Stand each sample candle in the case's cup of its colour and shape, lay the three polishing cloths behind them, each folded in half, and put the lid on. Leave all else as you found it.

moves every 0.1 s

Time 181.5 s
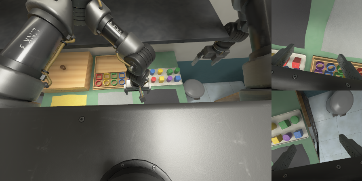C568 R602631350500600500600500503110e558519339 L502642308500600500400500497110e460538336 E498568

hold
E501490
E503465
E505435
E506416
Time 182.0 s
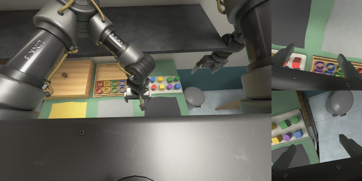C562 R602632347500600500600500502110e558520337 L502643306500600500400500498110e461539334 E499562

E506420
E504444
hold
hold
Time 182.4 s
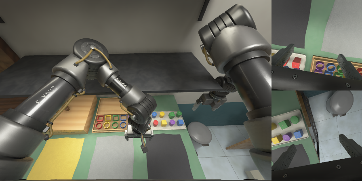C546 R605635341500600500600500500110e560523331 L503647301500600500400500500110e462543331 E500547

hold
hold
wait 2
B499500499
B495500493
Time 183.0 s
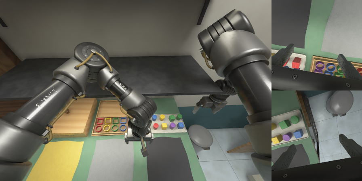C545 R605636341500600500600500500110e560523331 L504647301500600499400500500110e462543330 E500546

B488500481
R501499498 B478501466
R502499496 L502499497 B468501452
B461502441
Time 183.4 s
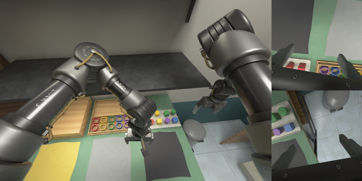C546 R605636340500600499600500500110e563523326 L504647301500600499400500500110e465543328 E500546

R502499496 B455503432
B450504424
R500499498 B448504424
L499500500 B446504421
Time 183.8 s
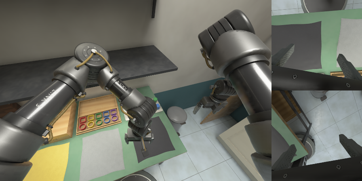C545 R605636340500600500600500500110e560524330 L504647301500600499400500500110e462543330 E500546

B448504423
B451503428
B456503435
B462502444
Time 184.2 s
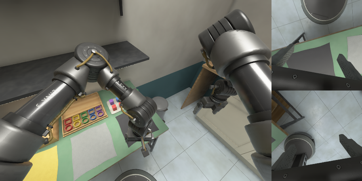C545 R605636340500600500600500500110e560524331 L504647302500600500400500500110e462543331 E500546

R498500502 B471502456
B479501470
R498500503 L498500502 B489501484
R497500504 B494500499
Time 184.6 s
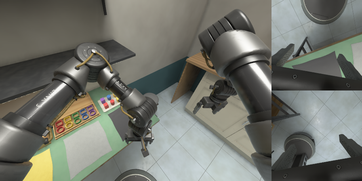C545 R605636341500600500600500500110e560524332 L504647302500600500400500500110e462543331 E500546

B493500511
B487500524
R499499498 B480500537
L499499496 B473499551
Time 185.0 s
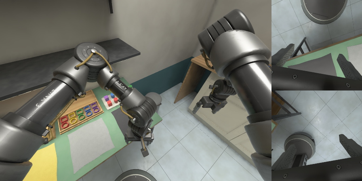C546 R604636340500600500600500500110e560523329 L503647301500600499400500500110e462543329 E500546

R498498497 L498499497 B467498562
R498499500 B462498571
L498500500 B458497576
R500500501 B455497583
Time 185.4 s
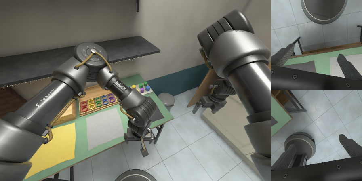C546 R604636341500600500600500500110e560523330 L503647301500600499400500500110e462543330 E500546

B455497584
B455496583
B455496583
B456497579
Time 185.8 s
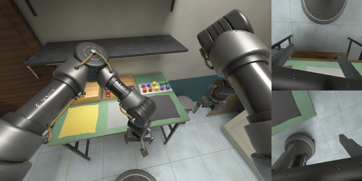C545 R604636341500600500600500500110e560523331 L503647301500600499400500500110e462543331 E500546

B461497570
B465498563
B471498552
R502501500 B477499540
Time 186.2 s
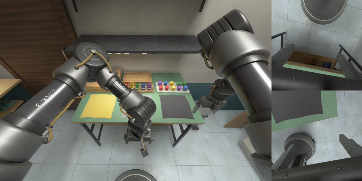C545 R604635341500600500600500500110e560524331 L503647302500600500400500500110e463543331 E500546

B484499529
R502501500 L501500501 B491499515
R502501500 L502500501
hold
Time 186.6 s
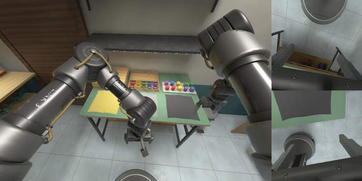C545 R605635341500600500600500500110e560524331 L504647301500600500400500500110e463543331 E500546

hold
hold
hold
hold
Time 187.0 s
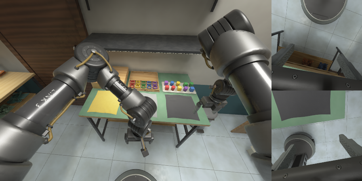C545 R605636341500600500600500500110e560523331 L504647301500600499400500500110e462543330 E500546

hold
hold
B500500500
L502500499
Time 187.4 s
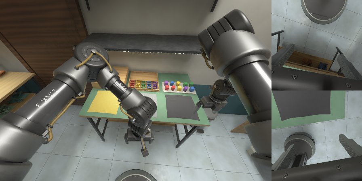C545 R605636341500600500600500500110e560523331 L503647301500600499400500500110e462543330 E500546

L506500497499498498500
L513500495498496495500
L521500493497493492500e493515503
L529499491496491489500e493521503
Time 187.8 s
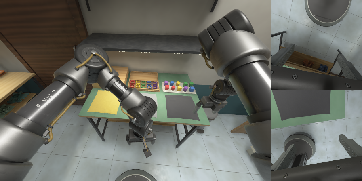C545 R605636341500600500600500500110e560523331 L508647300505600498400505495110e462545331 E500546

L536497489495488487500e491525504
L542494489494485484500e490529502
L547491490493482483500e489533502
L550487494491479481500e485538501
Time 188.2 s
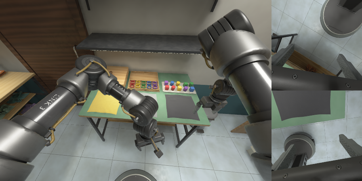C545 R605636341500600500600500500110e560523331 L523645296524597493405522477110e458555332 E500546

L552484499489475480500e484543499
L551481506487470479500e480549497
L549478514485467479500e480551494
L543477524483463479500e477554490
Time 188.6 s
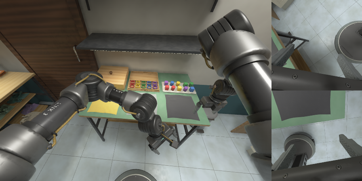C545 R605636341500600500600500500110e560523331 L542638297551586492428537441110e452572331 E500546

L536479535481459479500e474558486
L524483546479455481500e473561480
L510491557477452483500e472562475
L494501566475449485500e471562469
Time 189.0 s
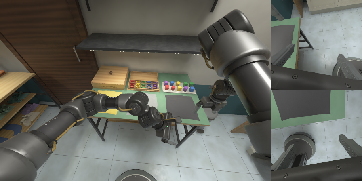C545 R605636341500600500600500500110e560524331 L552632313571570506481527406110e443593324 E500546

L479512570474447486500e470562464
L466519567472448487500e473560458
L461517556470452485500e479554455
L463509544470458483500e486548454
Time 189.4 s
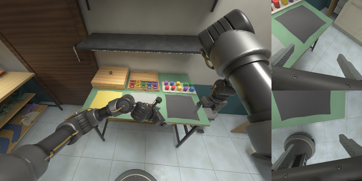C545 R605636341500600500600500500110e560523331 L542637337571564529545489412110e434615310 E500546

L466501534471464481500e493541456
L464500529472467480500e497537456
L456506528473468480500e497533456
L442515534474464482500e495530456
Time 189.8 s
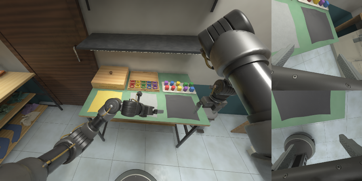C545 R605636341500600500600500500110e560524331 L528638350572559537569448450110e431629294 E500546

L417524553477456488500e492523462
L382530577480444496500e489515472
L353526587483437502500e489507484
L352511571486440503500e497504491
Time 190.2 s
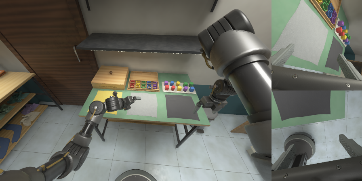C545 R605636341500600500600500500110e560524331 L489648375545566560574435516110e428635284 E500546

L375493543490451501500e508504493
L402483517493462498500e516505492
L419483500495469495500e518505491
L428489489494473494500e516505490
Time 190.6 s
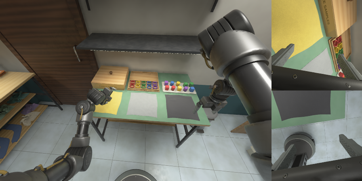C545 R605636341500600500600500500110e560524331 L448645385512573567552438559110e434637281 E500546

L433497481492475493500e514505491
L440504474491478493500e512504491
L449509470491481493500e510504491
L457511468491483493500e509503491
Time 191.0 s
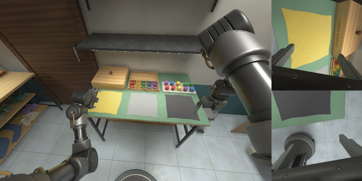C545 R605636341500600500600500500110e560523331 L425647376501580560526442577110e441638277 E500546

L466512468492485493500e509502492
L472512469492488493500e508502492
L479510473493490494500e507502493
L485508478494493495500e505502495
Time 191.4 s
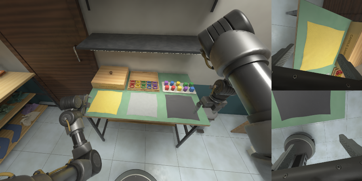C545 R605636341500600500600500500110e560524331 L414652364499586552507449585110e445639274 E500546

L490506483496494496500
L494505488
L496503494499498499500
hold
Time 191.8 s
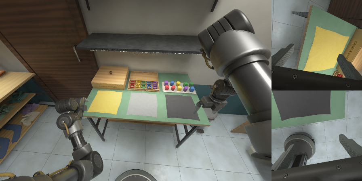C545 R605636341500600500600500500110e560523331 L411654359500587548500452587110e447639273 E500546

hold
L500499500
hold
hold
R501500500500499500500
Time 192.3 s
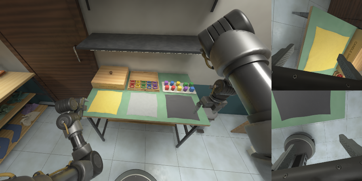C545 R605636341500600500600500500110e560523331 L410653359500588548500452588110e446639273 E500546

R504502500501498499500
R510503501501495497500
R516505501502492495500
R521507502502488494500
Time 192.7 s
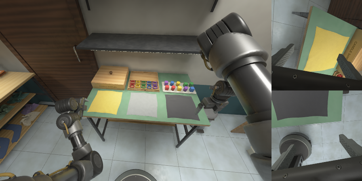C545 R609637341504600502600496507110e561525331 L410653359500588548500452588110e447639273 E500546

R526509501503485493500
R531509501503482491500
R537509502503479488500e501523505
R541509502502475486500e500527505
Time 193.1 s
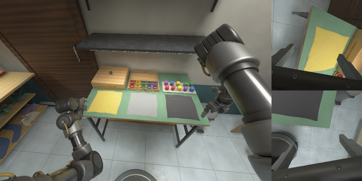C545 R621640342515599507594483531110e562531333 L410653359500588548500452588110e446639273 E500546

R545508502501472484500e501531505
R547506503499468482500e501532504
R549504504498465480500e502536504
R551501504496462478500
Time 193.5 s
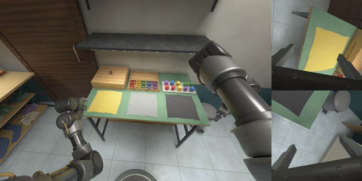C545 R638643343532593516567465566110e563544334 L410653359500588548500452588110e447639273 E500546

R551498505494459475500
R550497506491456473500
R547494508488453471500e502546497
R542492510486451470500e503548495
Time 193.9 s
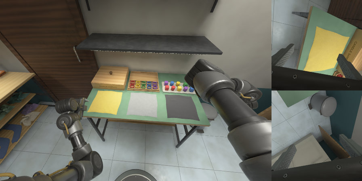C545 R657642345550582529506463593110e564559335 L410654359500588548500452588110e447639273 E500546

R536491513483449469500
R530490515481448467500
R523490518480447466500
R515492519478445465500
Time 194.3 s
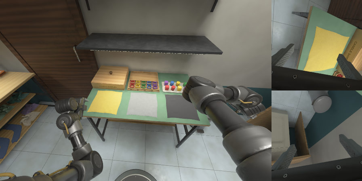C545 R667638351555569547437498577110e566576332 L410653359500588548500452588110e447639273 E500546

R507494521477445464500e503546484
R498498521477445464500e503544482
R489503521478444464500e502542481
R483506518479444465500e503542479
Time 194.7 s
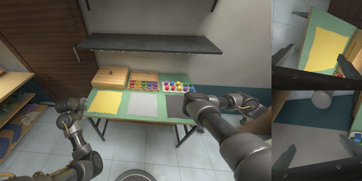C545 R666638359545562564414550512110e567593325 L410653359500588548500452588110e447639273 E500546

R482506515479444463500e507541476
R491497509479440457500e517541473
R503487500478437451500
R507483492476434449500
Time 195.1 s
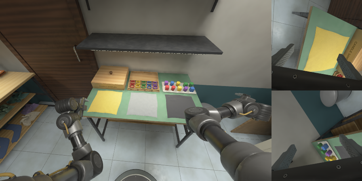C545 R664636362525563573473577443110e572608315 L410654359500588548500452588110e447639273 E500546

R500490492474435450500
R486503500474441457500
R475513509477448464500
R469520513480454470500
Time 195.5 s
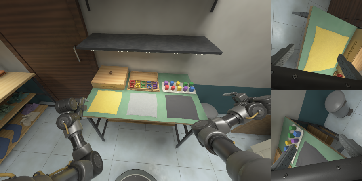C545 R658638363510577563559546434110e583619303 L410653359500588548500452588110e446639273 E500546

R469523511483458475500
R470525507484462479500
R473524503486466482500
R477522501488471486500
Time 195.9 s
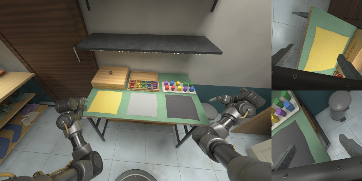C545 R647647365506587550593514466110e583624297 L410653359500588548500452588110e446639273 E500546

R480520500490475489500 L500500500
R484517499492480492500
R488513499494485494500
R492508498496491496500
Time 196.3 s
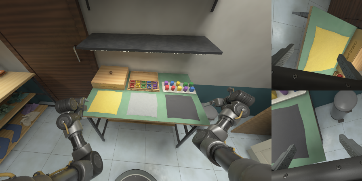C545 R641653365504591541599501489110e584627293 L410653359500588548500452588110e447639273 E500546

R496503499498496498500
hold
hold
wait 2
R500500500 Le496501498
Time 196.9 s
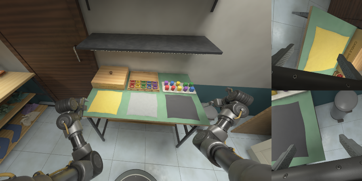C545 R641653364504591541600500491110e584627293 L410653359500588548500452588110e446639273 E500546

Le493502496
hold
hold
hold
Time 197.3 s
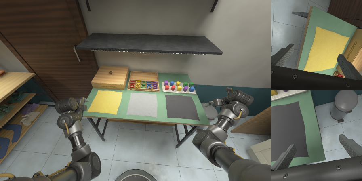C545 R641653365504591541600500491110e584627293 L410653359500588548500452588110e445640272 E500546

hold
B506500500
B517500500
B530500500
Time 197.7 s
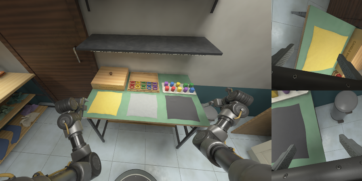C545 R641653365504591541600500491110e584627293 L410653360500587549500451587110e445640272 E500546

B541500501
B551500501
B560500501
B564500500
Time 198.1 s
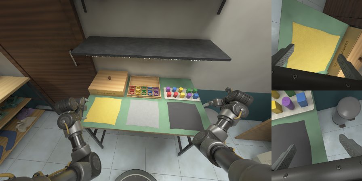C545 R641653365504591541600500491110e584627293 L410653359500588548500452588110e445640272 E500546

B569500500
B569500500
B569500501
B565500501
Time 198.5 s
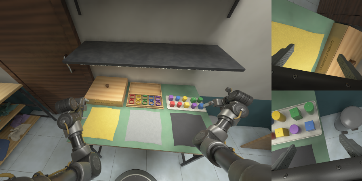C545 R641653364504591541600500491110e584627289 L410654359500588548500452588110e445640268 E500546

B559500501
B549500500
B539500500
L500498497500500500500 B528500500
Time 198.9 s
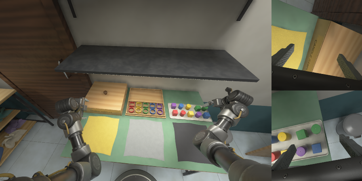C546 R641654364504591540600500491110e584627291 L410654359500588548500452588110e445639270 E500546

B516500500
hold
hold
hold
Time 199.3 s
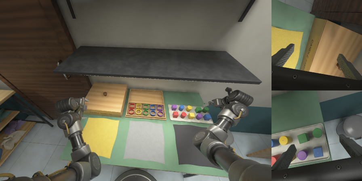C545 R641653365504591541600500491110e584627293 L410653359500588548500452588110e445640272 E500546

hold
hold
hold
hold
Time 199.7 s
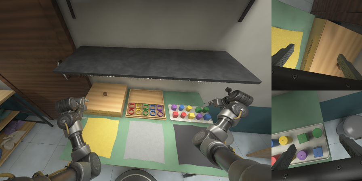C545 R641653364504591541600500491110e584627293 L410654359500588548500452588110e445640272 E500546

hold
R500503502500500500460
R501507506500500500460
R501510510500500500460
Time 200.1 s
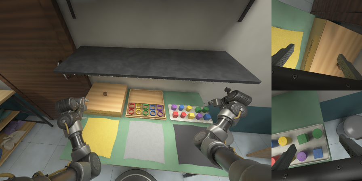C545 R641655366504591541600500491102e585627293 L410654359500588548500452588110e445640272 E500546

R502512511
R502513511500500500460
R502514510500500500465
R501515509
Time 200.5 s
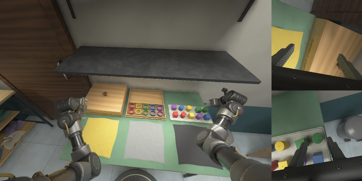C545 R642660370504591540600500491046e587626293 L410653359500588548500452588110e445640272 E500546

R501516507
R500514504
R500510502
R500506501
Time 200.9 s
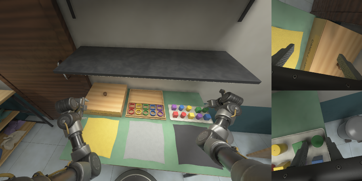C545 R642665372504591540600500491045e588626293 L410653359500588548500452588110e445640272 E500546

hold
hold
hold
R500504500
R500509501
